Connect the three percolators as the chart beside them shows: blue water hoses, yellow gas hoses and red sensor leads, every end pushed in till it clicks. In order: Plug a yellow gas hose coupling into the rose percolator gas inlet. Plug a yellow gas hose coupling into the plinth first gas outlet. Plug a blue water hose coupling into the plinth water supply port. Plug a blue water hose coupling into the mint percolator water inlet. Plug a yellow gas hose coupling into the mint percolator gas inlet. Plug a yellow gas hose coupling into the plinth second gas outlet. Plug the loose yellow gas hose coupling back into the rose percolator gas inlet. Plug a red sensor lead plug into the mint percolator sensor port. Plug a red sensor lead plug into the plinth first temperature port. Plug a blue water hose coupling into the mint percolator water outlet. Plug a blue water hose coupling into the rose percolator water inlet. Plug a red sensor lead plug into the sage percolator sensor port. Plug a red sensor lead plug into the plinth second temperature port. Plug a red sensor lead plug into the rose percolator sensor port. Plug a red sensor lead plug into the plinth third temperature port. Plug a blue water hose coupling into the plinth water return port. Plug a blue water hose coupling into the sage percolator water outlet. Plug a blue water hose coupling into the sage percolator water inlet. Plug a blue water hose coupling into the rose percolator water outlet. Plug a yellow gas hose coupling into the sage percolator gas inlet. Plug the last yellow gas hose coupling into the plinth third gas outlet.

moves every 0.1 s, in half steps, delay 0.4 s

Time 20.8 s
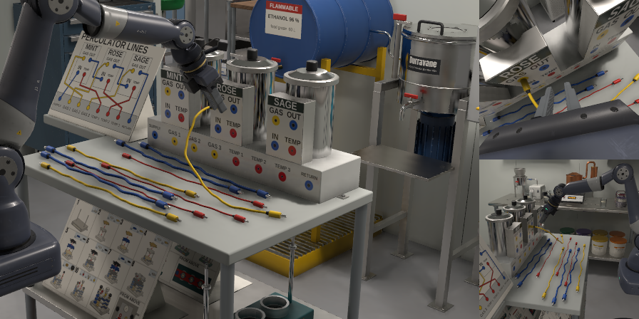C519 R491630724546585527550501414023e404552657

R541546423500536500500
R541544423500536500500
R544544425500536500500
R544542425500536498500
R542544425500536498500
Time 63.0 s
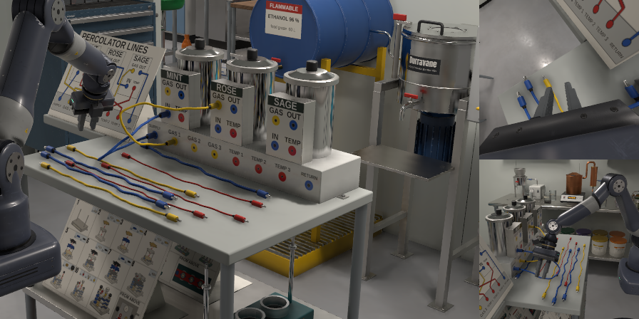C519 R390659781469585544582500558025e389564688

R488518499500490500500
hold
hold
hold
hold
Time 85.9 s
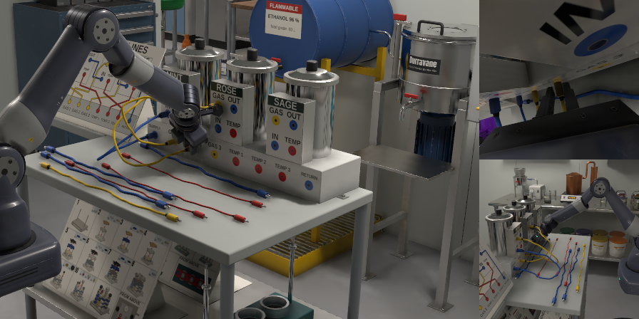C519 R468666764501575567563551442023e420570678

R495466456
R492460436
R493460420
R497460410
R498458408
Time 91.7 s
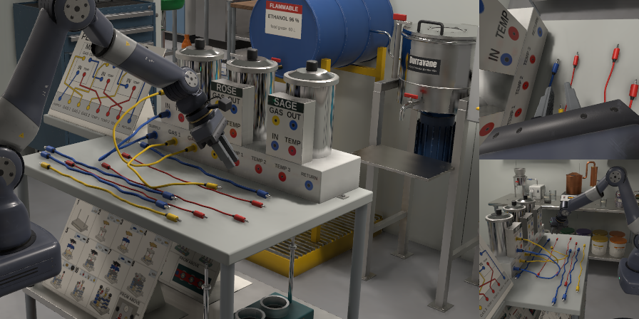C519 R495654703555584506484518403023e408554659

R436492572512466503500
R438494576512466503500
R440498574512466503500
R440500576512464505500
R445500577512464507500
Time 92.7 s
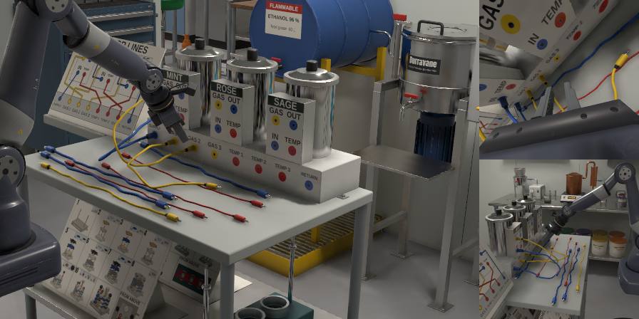C519 R463649742531578554543540419023e400553662

R482524561506478506500
R491534553504486504500
R497540546
R502540538
R504534530
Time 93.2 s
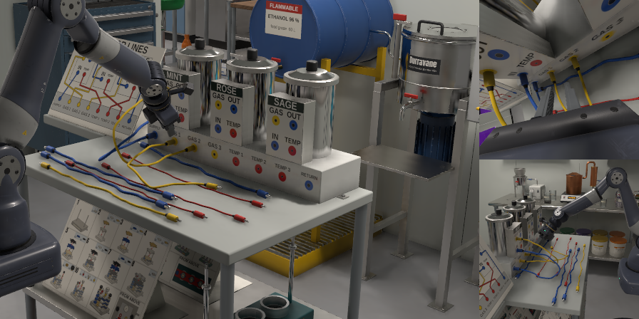C519 R452653763509574566561549438023e406559672

R501526524
R499518518
R501512512
hold
R500500500
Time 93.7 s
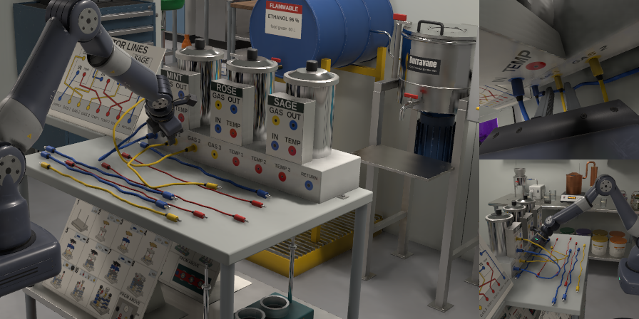C519 R452663774505574567563550441023e411568682

hold
hold
hold
hold
hold
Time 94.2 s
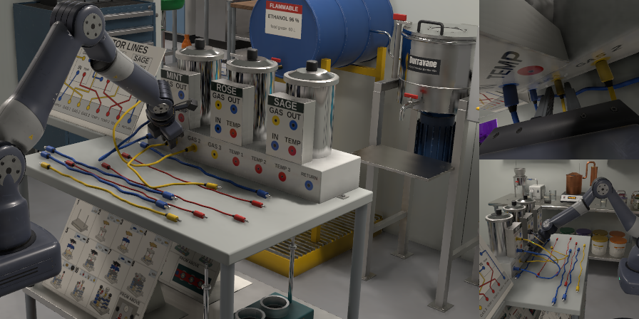C519 R452666776505574568563550441023e411569684

R500498496
hold
hold
hold
R502498498500500500477
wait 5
R502498500
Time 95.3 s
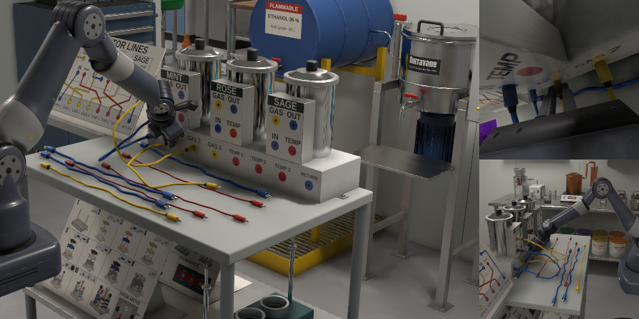C519 R453666776505574568563550441014e411569684

R504498504
R508498508
R513498513
R513498513
hold
R508498508504502498500
R504498504
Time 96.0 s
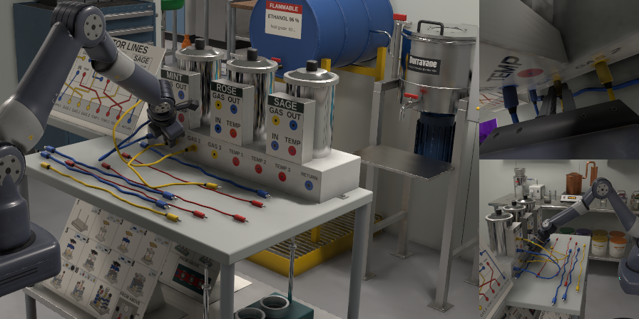C519 R453666777504574567563550441013e412570684

R502498500
hold
hold
R500498498500500500500
hold
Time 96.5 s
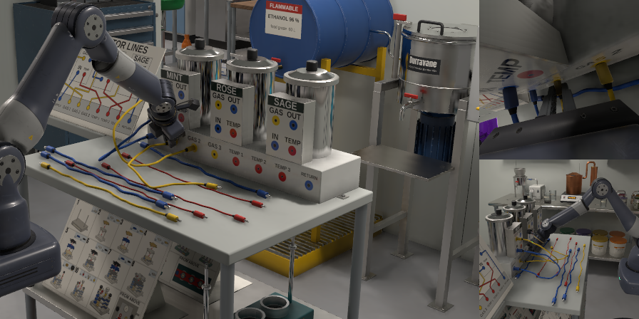C519 R453666777504574567563550441013e412570684

hold
hold
R500498498500500500510
hold
hold
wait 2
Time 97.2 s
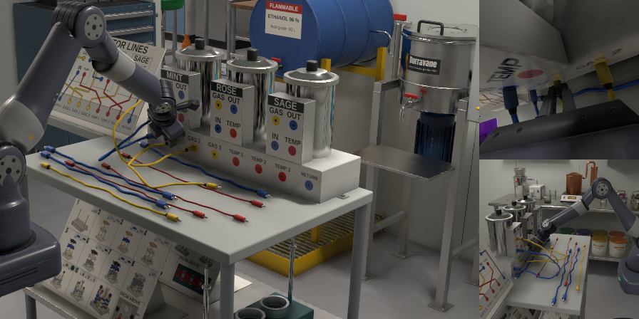C519 R453666777504574567563550441014e412570684

R500492492502500500500
R497484484502502498500
R494468470
R491454454
R492440438
R492432430
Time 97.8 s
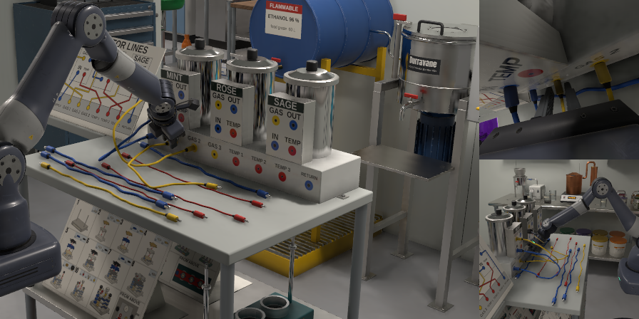C519 R453664775504573568563550441023e411568683

R494426430
R494422430
R502434434498506498500
R511452441496512496500
R521478451492520494500
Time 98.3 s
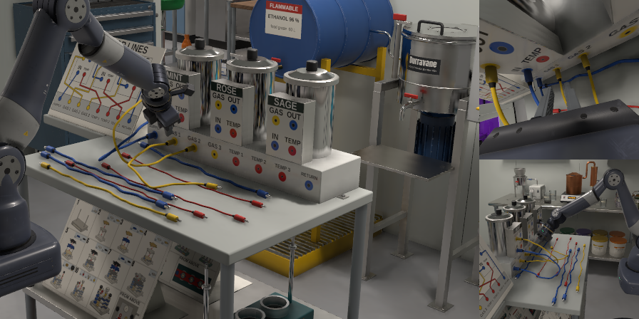C519 R451648759505573568563550441023e404556668

R532498458490528493500
R538510460490534493500
R540514460488534493500
R538518458488534493500
R538518460488534493500
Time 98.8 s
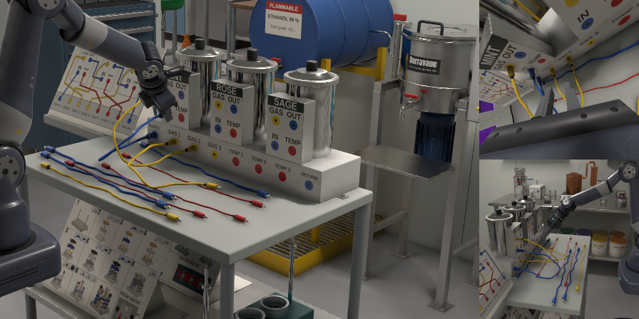C519 R455638744518576562556544430023e396549656

R538516460486536493500
R540516458486536495500
R540516458486534495500
R540518458486536497500
R536522462486536497500
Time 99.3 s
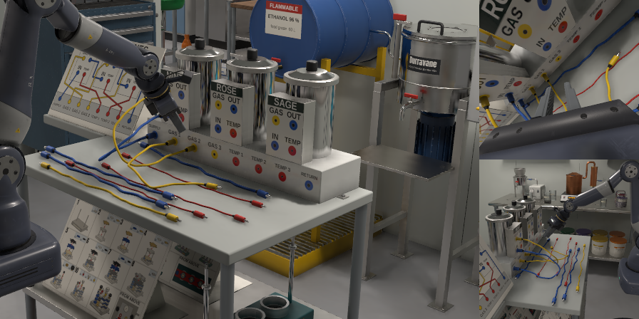C519 R465643734540581543532532411023e395549656

R534526462484536499500
R532532464484534501500
R530538466484534501500
R528540468486534501500
R526540470486534501500
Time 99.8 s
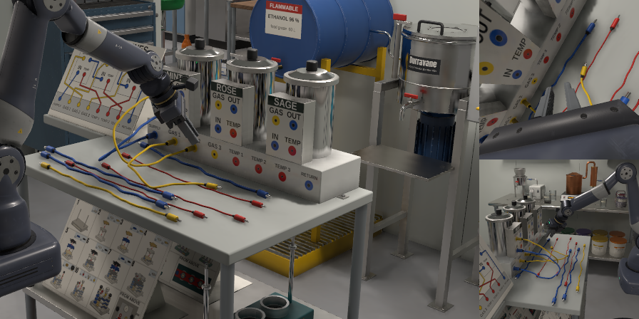C519 R476649723552584516501518402023e399552662

R526542472486532503500
R521542477488526503500
R515536481492518502500
R507526490496510500500
R502516494498506500500
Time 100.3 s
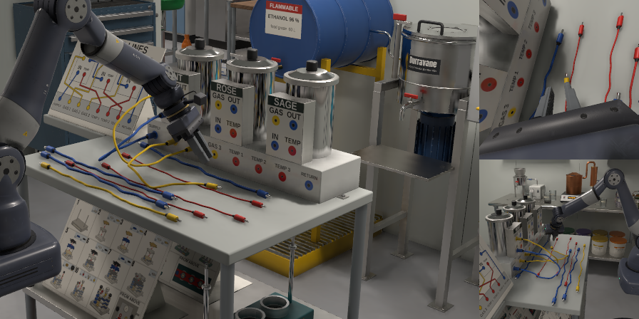C519 R484660715551585488470504405023e409560672

R500506498500502500500
hold
hold
R498504500500502500500
R496512500500506500500
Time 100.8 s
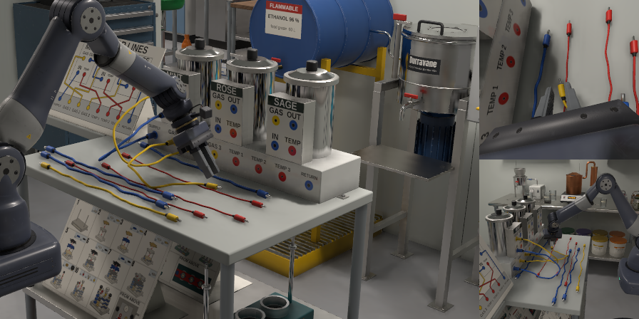C519 R486667713548585479460500408023e413565676

R496522500500508500500
R498526500502506500500
R500524500
R500516498
R498510498
R498506498
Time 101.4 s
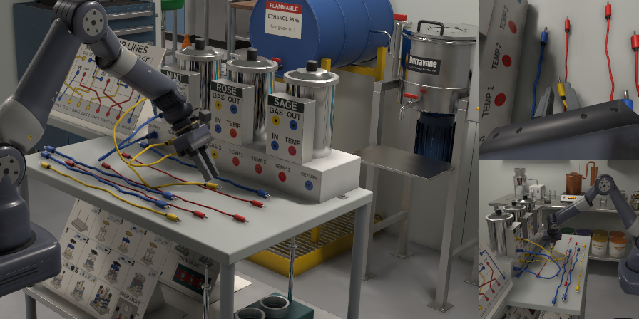C519 R486670713548585477457500410023e415567678

hold
hold
R498504498500500500477
hold
hold
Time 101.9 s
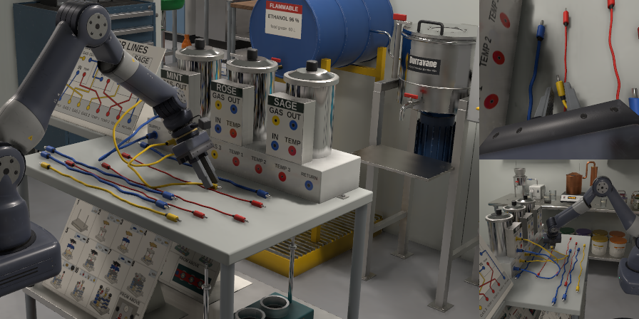C519 R486674713548585477456501410023e416568679

hold
R500500500
R498492500
R496478502500496502500
R492462504500490500500
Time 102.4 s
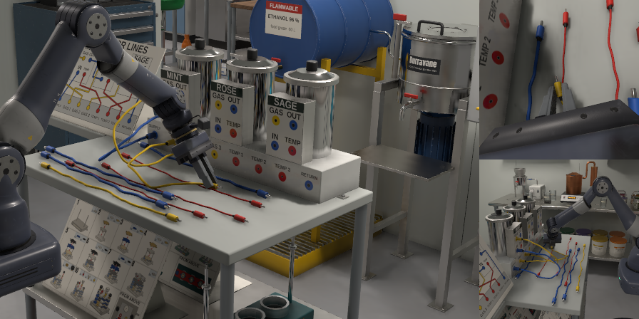C519 R485674713548585477456500410013e415568679

R489452509500482500500
R487452511500474500500
R487452513500468500500
R489452513500464500500
R489454513500464500500
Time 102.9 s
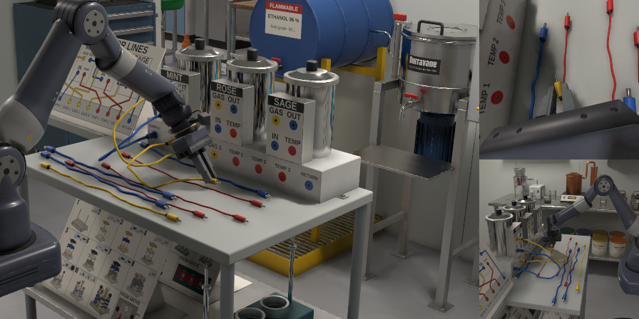C519 R484668714549585480461500408013e412564676

R489454513500464500500
R487454513500462500500
R487452513500462500500
R489452513500462502500
R489454515502462502500
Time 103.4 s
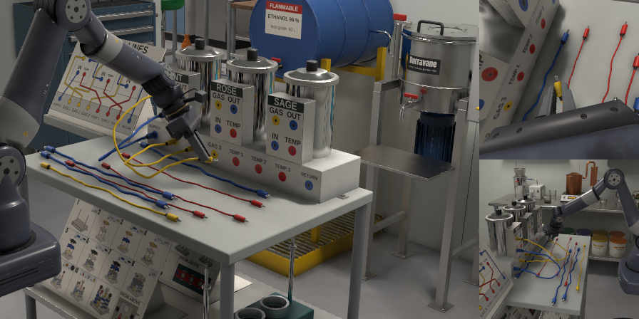C519 R481655718553585496492500400013e404556668

R489454513502464500500
R489452513500462500500
R487454515500462500500
R487456515500464500500
R485462519500464500500
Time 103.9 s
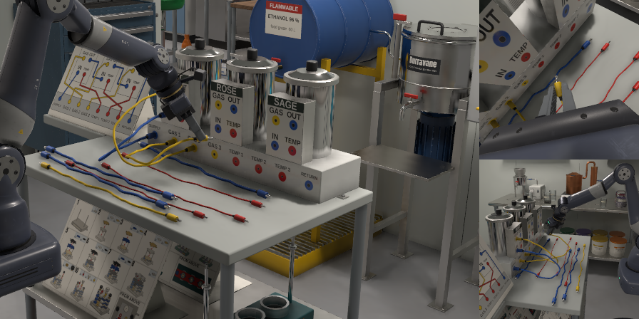C519 R478643722550585515528501404013e398551659

R481470525500462500500
R486482531500466500500
R496494536500474500500
R506504536500482500500
R512506527500490500500
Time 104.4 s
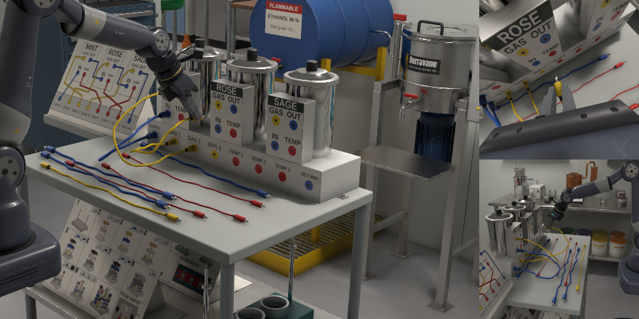C519 R474631727542585532559501420013e394549653

R511504515
hold
R500498500
hold
hold
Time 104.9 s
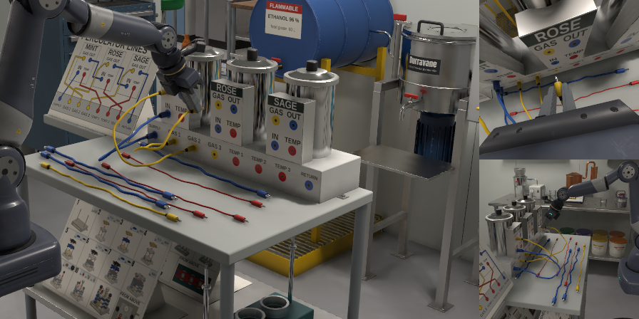C519 R474631735536585539573500432013e398550657

R508498508
R519496519498500502500
R528496526496500504500
R532496530496500504500
R528496528496500502500
R523498523
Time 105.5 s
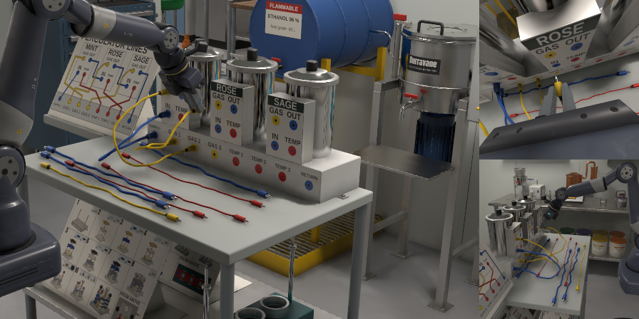C519 R476631738536585539573501432013e400552660

R517498517
R515498513
R515496513
R517498517
R519498517
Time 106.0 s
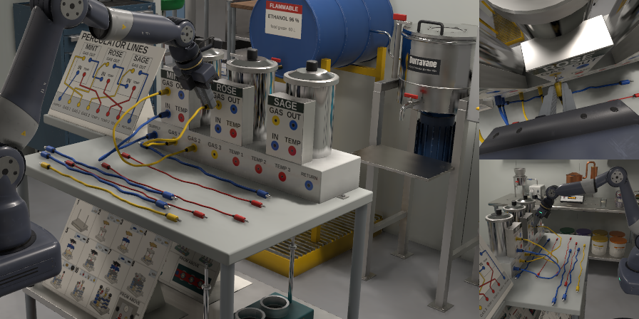C519 R483630746533587536573500432013e407557667

R519496519
R517496515
R515496511
R510496507
R508496506
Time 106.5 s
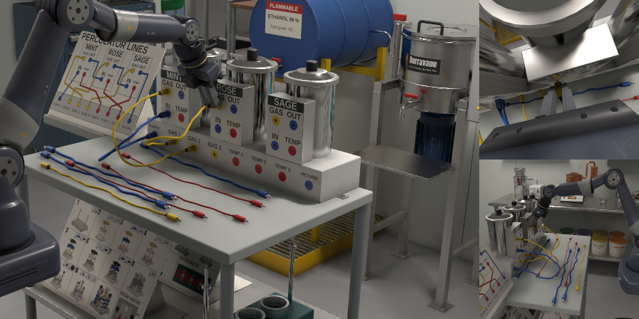C519 R484630747532588534573500432013e409559669

R506496506
hold
R508496506
hold
hold
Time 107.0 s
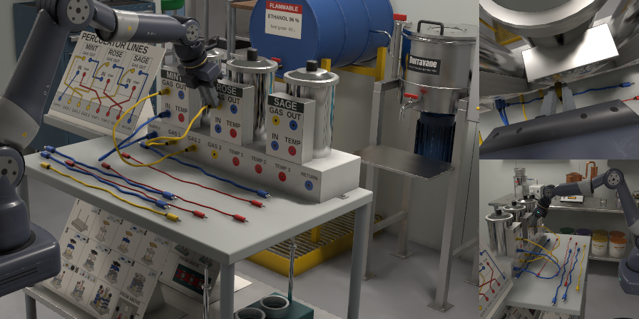C519 R484630747532588535573500432013e409559668

R511496509506500496500
R515496511510500493500
R517498515510500491500
R519496517
R515496513500500498500
R515494513498500500500
R515494513498500502500
R515492511498500502500
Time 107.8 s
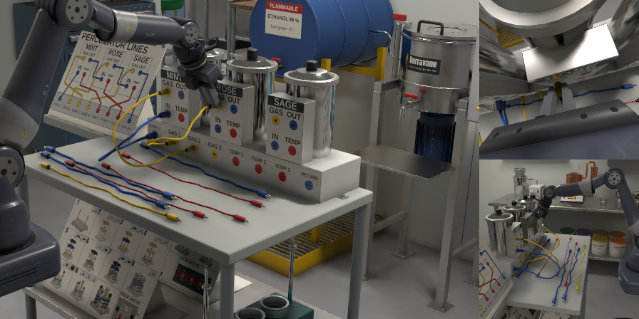C519 R485630748534586538573501432013e409558668

R511492509
R508492506506500494500
R504494502510500491500
R502494498510500491500
R500492496
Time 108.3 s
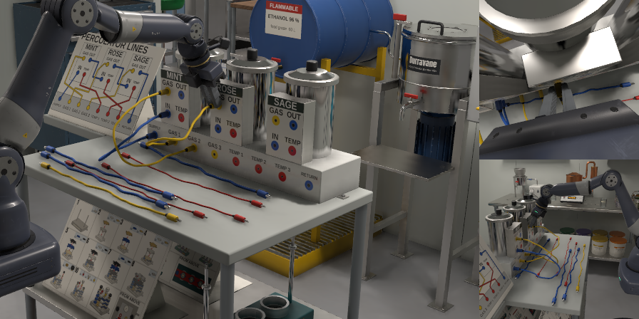C519 R485630748529590532573501432013e411561670

hold
hold
R500498498500500500500
hold
hold
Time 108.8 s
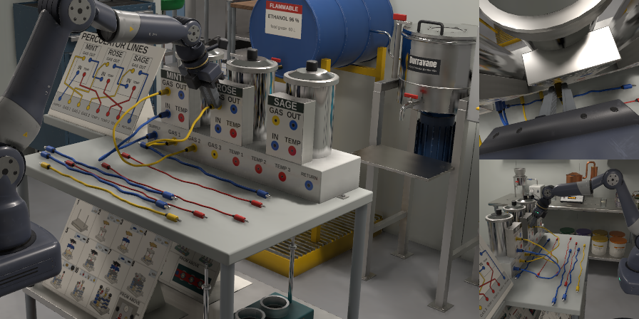C519 R485630748532588536573501432013e409559668

hold
R500498496500500500510
hold
hold
hold
R496496496
